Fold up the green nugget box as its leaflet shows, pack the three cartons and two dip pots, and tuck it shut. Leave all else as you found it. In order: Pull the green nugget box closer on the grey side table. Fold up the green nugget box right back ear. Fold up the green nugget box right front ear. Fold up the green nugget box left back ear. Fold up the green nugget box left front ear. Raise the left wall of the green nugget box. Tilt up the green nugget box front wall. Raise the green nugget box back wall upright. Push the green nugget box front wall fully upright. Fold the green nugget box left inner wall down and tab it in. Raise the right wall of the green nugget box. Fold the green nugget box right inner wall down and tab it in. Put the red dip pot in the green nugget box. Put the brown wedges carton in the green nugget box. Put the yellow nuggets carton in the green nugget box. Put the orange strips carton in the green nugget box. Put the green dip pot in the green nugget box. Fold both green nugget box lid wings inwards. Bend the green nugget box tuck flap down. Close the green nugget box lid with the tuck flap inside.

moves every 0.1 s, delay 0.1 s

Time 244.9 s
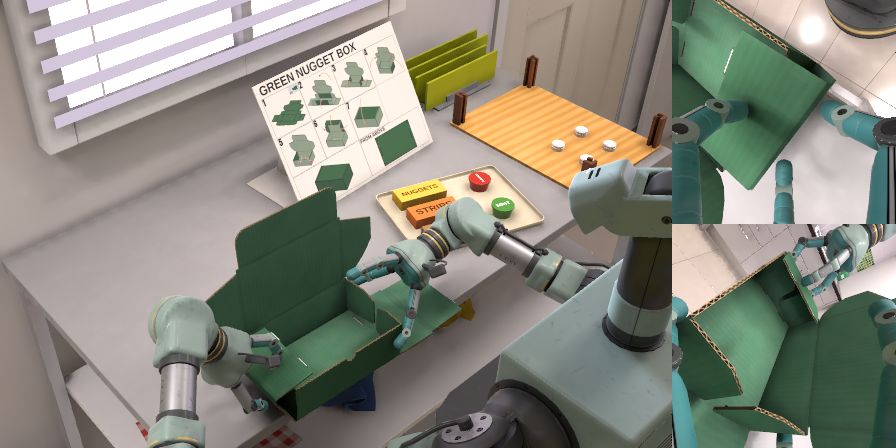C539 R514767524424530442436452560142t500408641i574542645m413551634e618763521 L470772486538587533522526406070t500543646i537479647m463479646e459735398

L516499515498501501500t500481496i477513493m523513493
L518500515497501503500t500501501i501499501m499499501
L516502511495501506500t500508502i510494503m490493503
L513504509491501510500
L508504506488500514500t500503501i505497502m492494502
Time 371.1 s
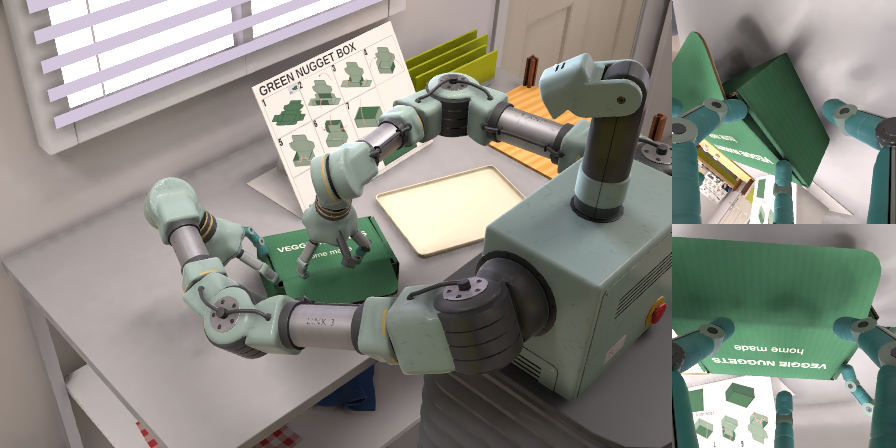C539 R498755545493595530401490511096t500444647i549528647m452528647e553696575 L466770547556581519424559474075t500546646i539477646m461477647e468730475

R504484475492486488500 L500499500i505509501
R504488480493489491500 L498495500500499502500m497504500
R503493488 L496492499
L495491498500499502500m499501499
R502498497 L496492498i499502499m501497500
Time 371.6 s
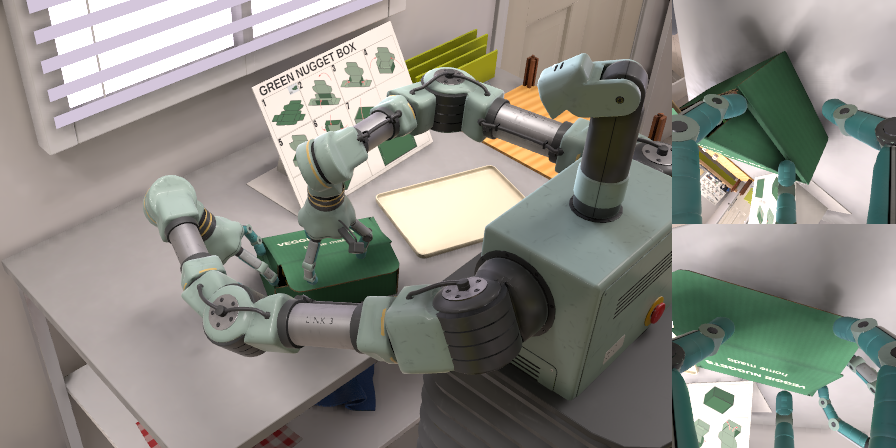C539 R499750537502598520400504495096t500444647i549528647m452528647e550693571 L465769547555581519423558473077t500546646i544485647m458481647e468728475

L499493499i496494499
Li496492499m501497500
Lm501499500
hold
hold
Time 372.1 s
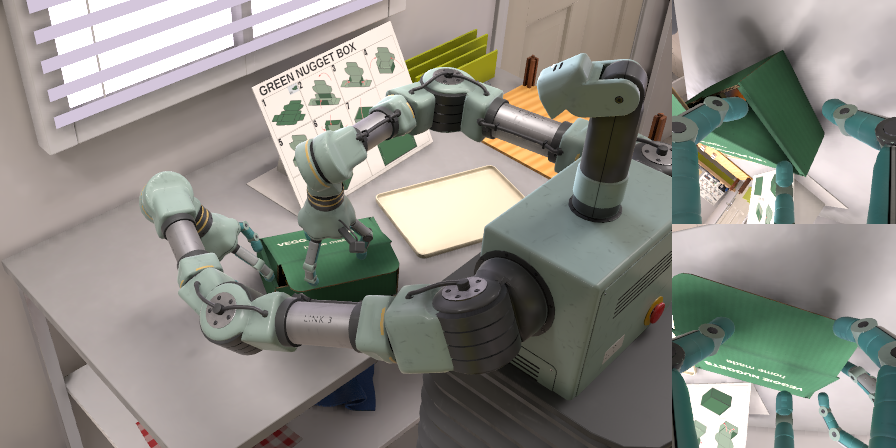C539 R499750537502598520400504495096t500444647i549528647m452528647e550693571 L464767547554582519423557473076t500546646i540478646m460477647e467727475

Li500499500
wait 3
R502502499501500500500 L503500500
R502504498e497510497 L505501500
R502508497503501500500 L507502501
R502510496504501500500 L508502501
R503513496505502500500 L507503501
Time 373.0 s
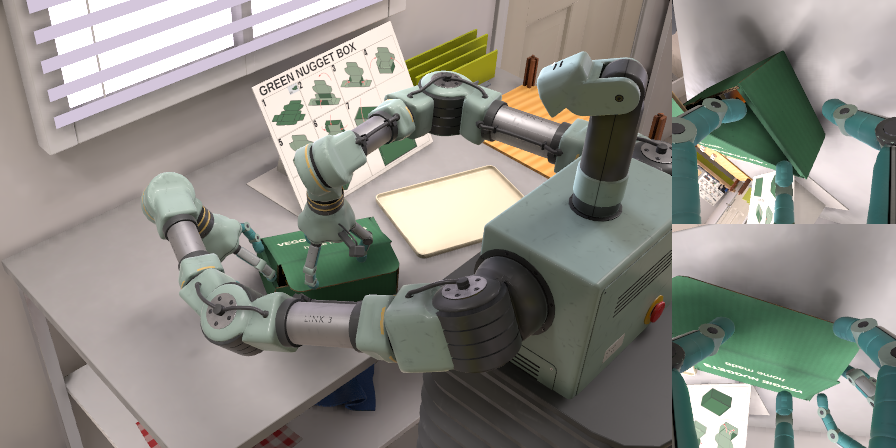C539 R499753536503597523400504495096t500444647i549528647m452528647e549694570 L465768548554582519423557473076t500546646i539477646m460477647e468728475

R503514495505502500500 L506503500
R503512495 L504505500
R503509496503501501500 L503507499
R502505498 L502508499
R502502499 L502508499
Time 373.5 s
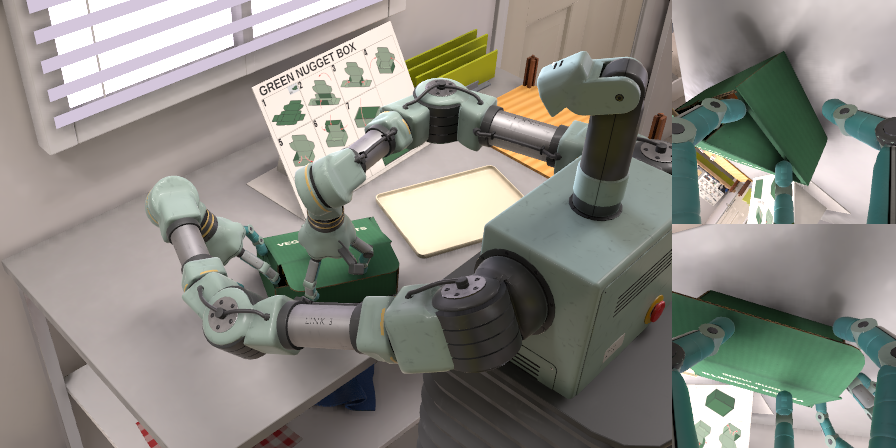C539 R499757535503596527400504497096t500444647i549528647m452528647e548696568 L466770548554582519423558473077t500546646i540476646m460476646e468729475

hold
L503507500
Li500504501m500503500
Lm500504500
Li500505502m500505501
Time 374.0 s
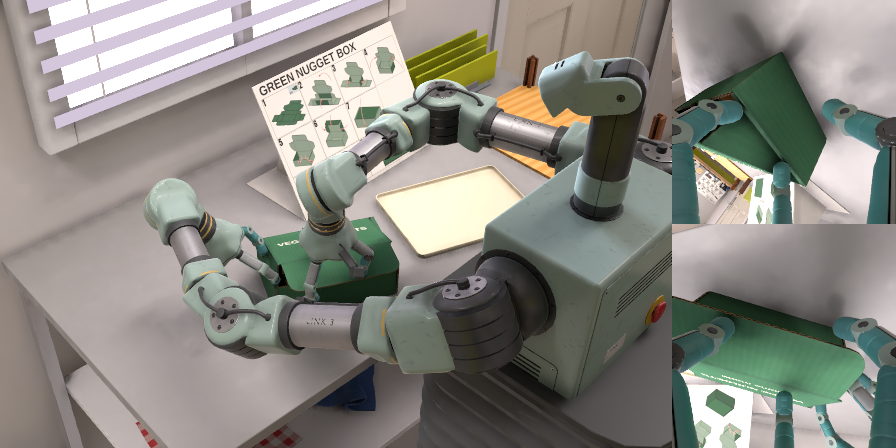C539 R499757534503596528400504497096t500444647i549528647m452528647e548697567 L466770548555581520423559473078t500546646i540474646m460474646e469729476

Li500506502
Lm500506501
Li499506501
R502499501500501500500 Li499506501
R502500501501501500500 Li499506501m499506500
R502502502502502501500 Li499507501
R501504503504503502500 Lm499506500
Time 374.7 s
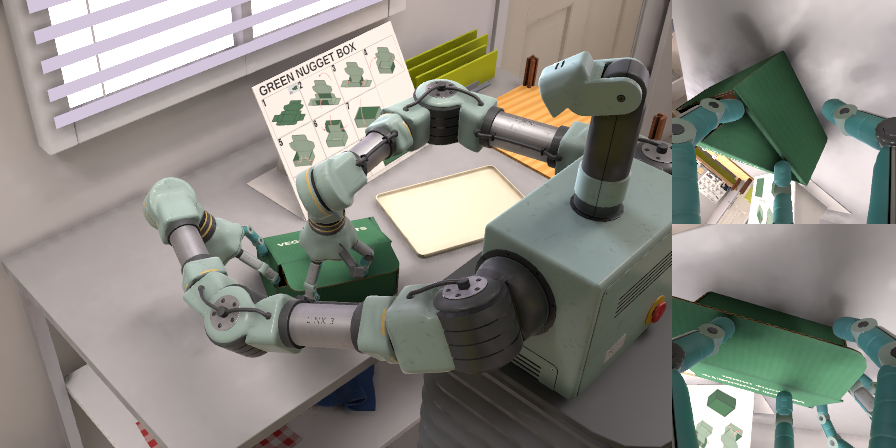C539 R499758535503596528400504498096t500444647i549528647m452528647e548696567 L466770548556581519424559474077t500546646i540476647m461476647e469729476

R501507505506504502500 Lm499506500
R501508505508505503500
R501508506510505503500 Li499507500m498506500
R500506507512504504500
R500504508512504504500
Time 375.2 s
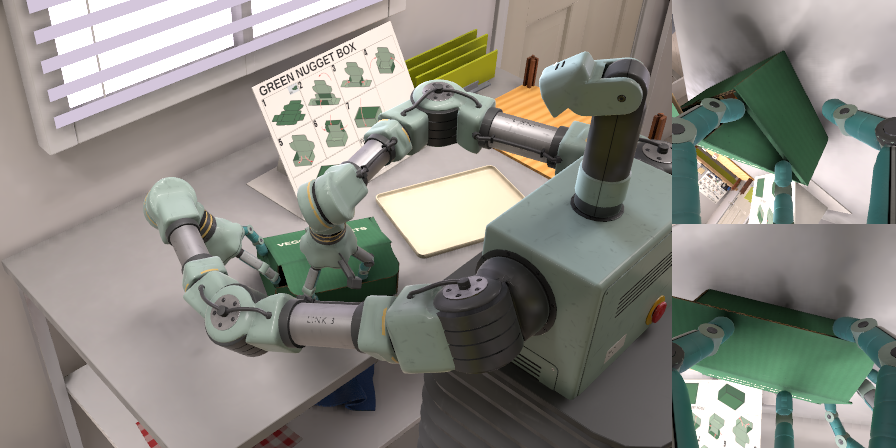C539 R499761537502592540400500505097t500443647i550528647m452528647e546695565 L466770548556581519424559474077t500546646i540476646m460477646e469729476

R499501510512503504500
R498498512510503504500 Li499507501m498506501
R498497511508502504500t500501500i496501500 L502508499
R499497510506501503500
R499497507i493502499
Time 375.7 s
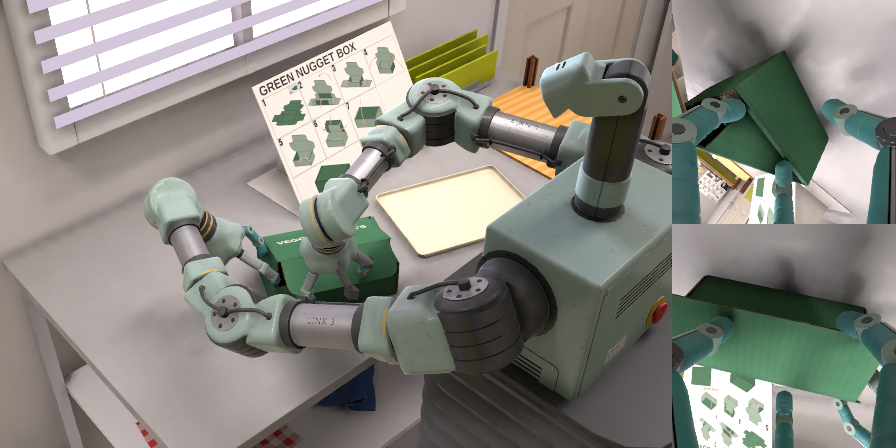C539 R499760539500587550400495508099t500443646i554527647m452528647e544693562 L466770548556581520424559474076t500546646i540476647m460477647e469729476

Ri492502499e500503500 Li499508500
Ri491502499
Rt500502500i490502500
Ri490503500
Ri489503501 Lm498506500
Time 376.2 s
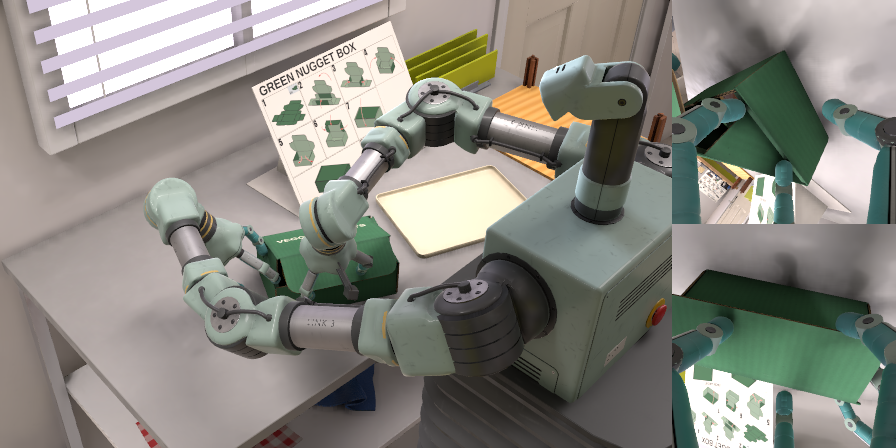C539 R499760540500586551400495507099t500443646i553527646m452528647e544693561 L466770548556581520424559474076t500546646i540476647m460477647e469730476

Ri488503501
R500498505
R499497507t500502501i488503501
R498496510501502502500i487502500
R497494512i487502500
R497493514
